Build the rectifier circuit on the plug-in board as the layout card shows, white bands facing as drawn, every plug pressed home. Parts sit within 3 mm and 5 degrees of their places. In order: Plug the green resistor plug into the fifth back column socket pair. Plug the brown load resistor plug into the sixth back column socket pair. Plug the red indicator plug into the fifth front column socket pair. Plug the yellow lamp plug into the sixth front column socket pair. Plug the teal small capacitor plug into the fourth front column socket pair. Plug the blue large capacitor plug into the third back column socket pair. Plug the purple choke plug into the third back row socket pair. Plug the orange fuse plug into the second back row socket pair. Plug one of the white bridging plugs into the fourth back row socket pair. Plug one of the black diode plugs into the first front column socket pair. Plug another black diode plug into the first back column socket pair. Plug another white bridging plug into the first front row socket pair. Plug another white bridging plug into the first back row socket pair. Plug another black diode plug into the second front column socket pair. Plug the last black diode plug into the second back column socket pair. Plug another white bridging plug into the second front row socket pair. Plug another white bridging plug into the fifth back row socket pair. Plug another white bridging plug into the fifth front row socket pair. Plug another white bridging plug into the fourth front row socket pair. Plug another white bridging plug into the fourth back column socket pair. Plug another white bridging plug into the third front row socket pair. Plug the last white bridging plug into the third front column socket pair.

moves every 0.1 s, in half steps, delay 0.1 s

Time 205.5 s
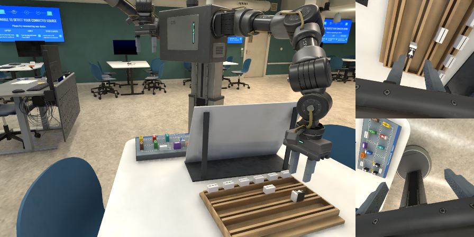C519 R461509540500600500426500567110e404429561 L591594385500600500466500594036e602486436

L503538497499510501500
hold
hold
L499500501499500499500
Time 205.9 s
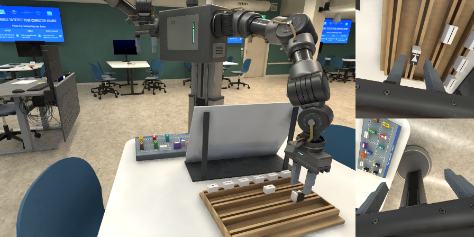C519 R461509540500600501426500567110e404429561 L592601384500600500472500596036e597493435

hold
hold
hold
L499520501
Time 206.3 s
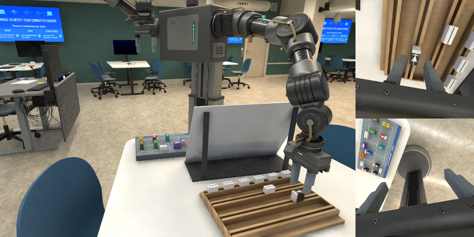C519 R461509540500600501426500567110e404429561 L592601384500600499472501596036e597492435

L497538500
L497548500
L499542499
L499526499500500500500
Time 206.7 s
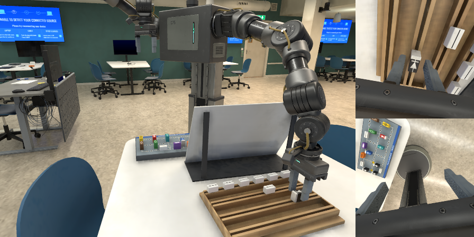C519 R461509540500600501426500567110e404429561 L591608384500600500472500596036e593497435

hold
hold
L503498500500500500464
hold
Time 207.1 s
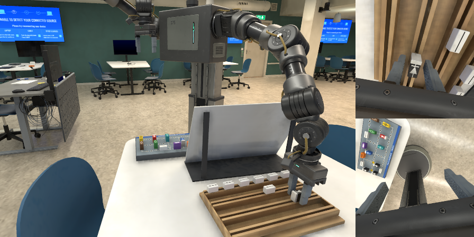C519 R461509541500600501426500567110e404429561 L591610384500600500472500596036e591501435

hold
hold
hold
hold
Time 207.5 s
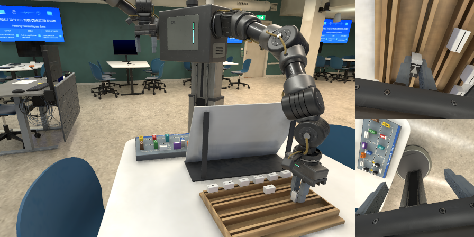C519 R461509540500600501426500567110e404429561 L591610384500600500472500596016e591501435

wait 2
L499472501
L494444503500496500500
L479416510500488500500
L458406520500482500500
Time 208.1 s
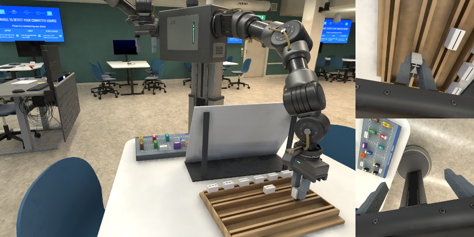C519 R461509540500600501426500567110e404429561 L591603384500600500471500596016e597492435

L440404528501478501500
L430410529501476501500
L424414532501476501500
L424416532501476501500
